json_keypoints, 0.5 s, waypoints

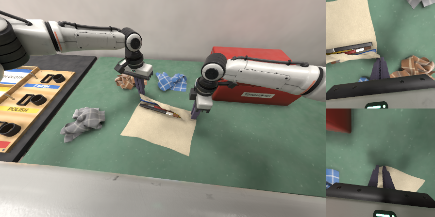R 445 -108 813, 1 0 -100, -100 1 -1, 14. L 545 161 830, -1 0 -100, 27 96 0, 2. Base. Head 6 54. Camera 142 8 1269, 58 6 -81, 10 -99 0
{"right": {"points": [443.7, -108.1, 933.4, 461.6, -107.8, 813.5, 427.8, -107.4, 813.2]}, "left": {"points": [545.8, 160.3, 950.2, 548.0, 171.2, 830.2, 542.0, 149.9, 830.2]}, "base": [0.0, 0.0, 0.000], "head": [0.101, 0.949]}

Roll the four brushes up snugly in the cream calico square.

{"right": {"points": [443.6, -109.0, 929.3, 461.0, -109.2, 809.4, 427.1, -108.8, 809.3]}, "left": {"points": [553.2, 161.0, 950.6, 556.6, 172.4, 830.7, 550.1, 150.4, 830.6]}, "base": [0.0, -0.1, 0.000]}
